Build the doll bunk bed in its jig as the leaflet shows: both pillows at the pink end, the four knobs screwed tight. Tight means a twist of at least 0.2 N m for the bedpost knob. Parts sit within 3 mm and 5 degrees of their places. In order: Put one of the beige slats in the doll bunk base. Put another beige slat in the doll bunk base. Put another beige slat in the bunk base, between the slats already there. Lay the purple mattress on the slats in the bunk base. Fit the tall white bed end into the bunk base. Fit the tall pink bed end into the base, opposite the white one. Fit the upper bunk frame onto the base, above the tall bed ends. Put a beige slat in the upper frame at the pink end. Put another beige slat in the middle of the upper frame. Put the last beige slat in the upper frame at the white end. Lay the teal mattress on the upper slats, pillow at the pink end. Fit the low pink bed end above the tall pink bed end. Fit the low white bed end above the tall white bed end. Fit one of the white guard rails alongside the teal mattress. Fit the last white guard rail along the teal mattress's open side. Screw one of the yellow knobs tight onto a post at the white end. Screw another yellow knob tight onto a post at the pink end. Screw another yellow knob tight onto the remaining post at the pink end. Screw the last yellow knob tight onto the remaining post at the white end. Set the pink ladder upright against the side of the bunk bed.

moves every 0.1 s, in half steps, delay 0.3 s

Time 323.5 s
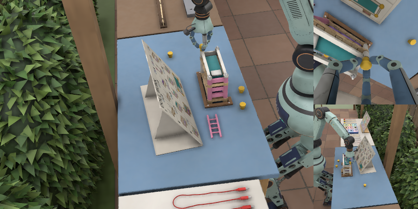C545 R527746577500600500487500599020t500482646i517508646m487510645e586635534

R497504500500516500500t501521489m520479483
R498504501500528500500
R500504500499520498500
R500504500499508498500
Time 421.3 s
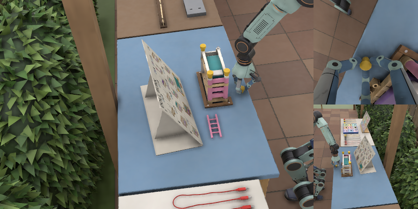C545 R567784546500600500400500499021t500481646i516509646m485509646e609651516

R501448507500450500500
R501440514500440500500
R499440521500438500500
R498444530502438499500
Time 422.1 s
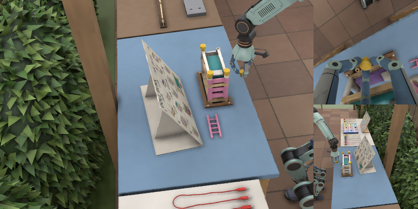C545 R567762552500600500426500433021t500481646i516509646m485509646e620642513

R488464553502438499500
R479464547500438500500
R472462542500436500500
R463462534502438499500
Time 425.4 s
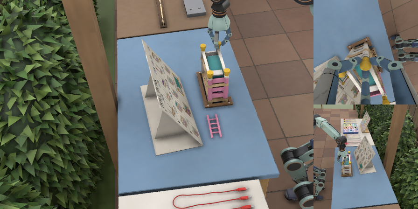C545 R544745578500600500565500424021t500481646i516510646m485508646e609655526

R500504500500524500500
R500502500500550500500t500511495i488493493m514492492
R500502500500578500500t500510496i488493494m514492493
R498504501498600501500
R500504503498610501500i488494494m513492493
R500502503500610500500
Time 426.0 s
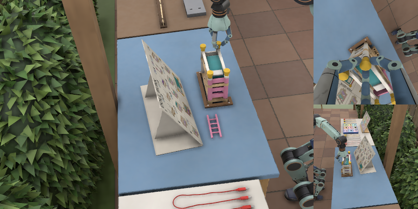C545 R544745578500600501536501407021t500480646i516509646m485509646e609655526

R501504502500610500500
R501504502498610501500
R501502502498612501500
R501504502500610500500
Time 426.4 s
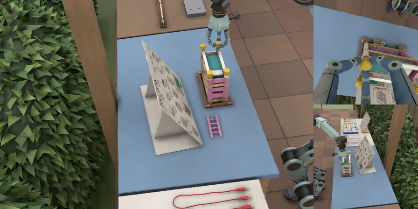C545 R544745579500600501457500410021t500481646i516509646m485509646e609655526

R501504502500610500500
R501504502498614501500
R501504502498614501500
R501504502498612501500
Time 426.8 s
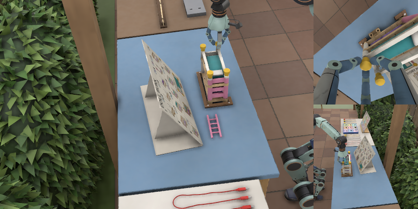C545 R544745579500600501408500460021t500481646i516510646m485509646e609655527

R503504500498612501500
R503504500498610501500
R503504500500612500500
R500504500500612500500
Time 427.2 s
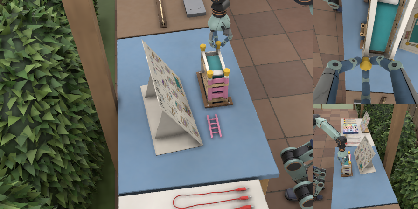C545 R544745579499600500413499550021t500481646i517510646m485509646e609655527

R500504500498612501500
R502504499498612501500
R502504499500610500500
R500504500500610500500
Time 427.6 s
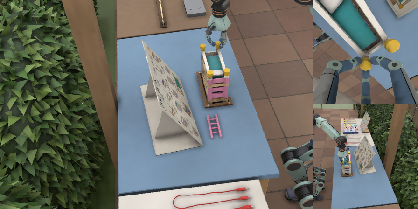C545 R545745579500600501469499595021t500481646i517510646m485509646e609655527

R500504500498610501500
R500504500498612501500
R500504500500612500500i487495494m512491494
R500504500500612500500
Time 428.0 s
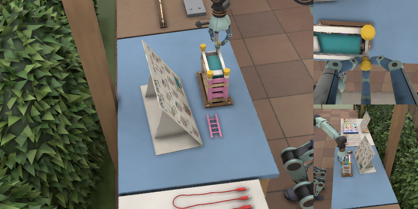C545 R545745579500600500558500582021t500481646i517509646m485509646e609655527

R500504500500610500500
R500504500500608500500
R500504500500600500500
R500504500500586500500
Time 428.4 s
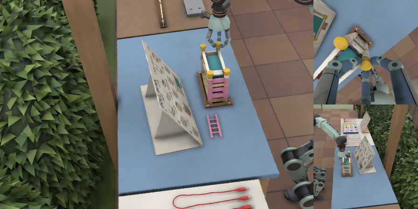C545 R545745578500600500599500514021t500481646i516510646m485509646e609655527

R500504500500552500500
hold
hold
hold
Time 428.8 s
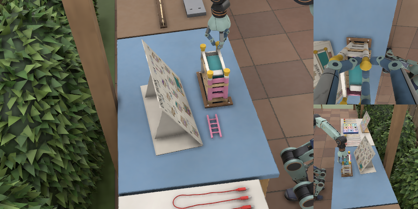C545 R544745578500600500590500456021t500481646i516510646m485509646e609655527

R501504502500494500500t500505498i493497497m506496497
R501504502500484500500t500499500i499500500m501500500
R503502500500464500500t500498500i502501500m498501500
R502500499502442499500t500496500i504502500m497502500
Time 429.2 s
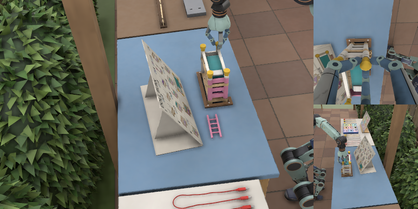C545 R544745578500600500590500456021t500481646i516510646m485509646e609655527

R500498500502414499500t500498500
R500496500500394500500i502501500
R501496502500386500500i501500500m497502500
R500496503502384499500t500499500i501500500
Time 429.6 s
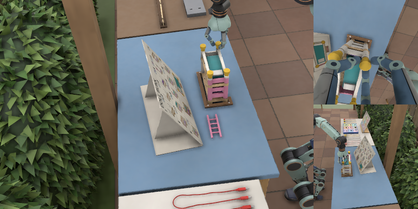C545 R545745578500600501600500497028t500477646i519512646m482510646e609654526

R500498503502384499500i502500501
R498500501499384498500
R498500501499384498500
R498500501500384500500
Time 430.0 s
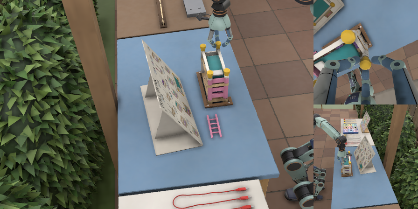C545 R545744579500600501575500566031t500476646i520512646m479512646e610654526

R500500500500382500500
R500500500500382500500
R500500500502386499500
R499500498502382499500
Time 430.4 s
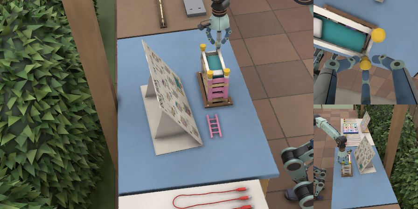C545 R545744579500600500486500599033t500476646i521512647m479512646e609655527

R499500498500384500500
R500500500500382500500
R500500500502384499500
R500500500502386499500
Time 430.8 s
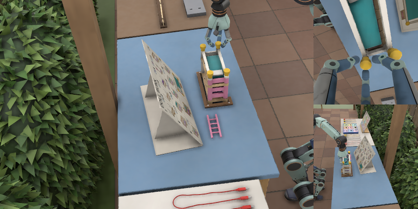C545 R544744579500600500422500562033t500476646i521512647m479512646e609655527

R500500500500384500500
R502500499499382498500
R502500499502382499500
R500500500502384499500
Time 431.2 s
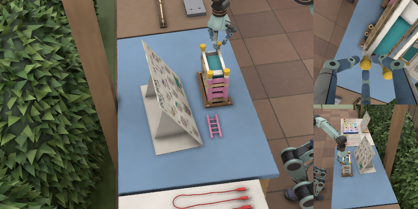C545 R544744579499600500405499470033t500476646i521512647m479512646e609654527

R500500500502384499500
R500500500500384500500
R500500500500384500500
R500500500502386499500
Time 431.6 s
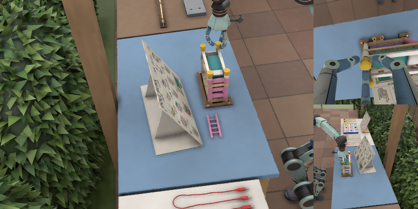C545 R545744579500600500462500407033t500476646i521512647m479512646e609654526

R500500500502396499500
R500500500500412500500
R500500500500448500500
R500500500500482500500
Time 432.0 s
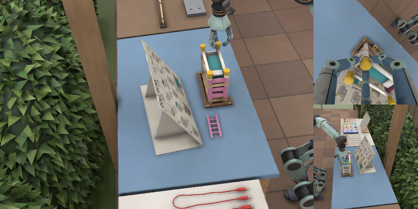C545 R545744579500600500543500410033t500476646i521512647m479512646e609654526

hold
hold
R500500500500504500500t500504501i495498500m504498500
hold
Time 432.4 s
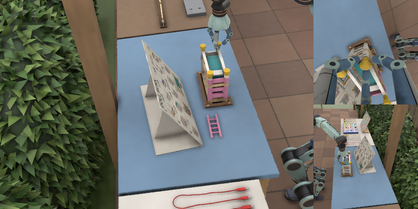C545 R545744579500600500563500423033t500476646i521512647m479512646e609654527

R500500500500504500500t500504500i495498500m504498500
R500500500500506500500t500506500i495497500m504498500
R500500500500508500500t500501500i495497500m504498500
R502502499500512500500t500502499i498498499m502499499
